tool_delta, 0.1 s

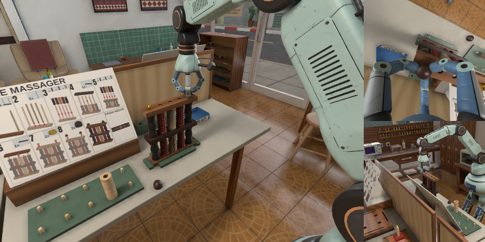R 18 284 658, 1 100 0, -88 0 -47, 25, tips 0 -22 132, 17 10 131, -18 11 132. Base. Camera 1360, -1 53 85, 100 2 0

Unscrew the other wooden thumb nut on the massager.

R500499499500501443485t500515490i482488484m520487484 B500500500
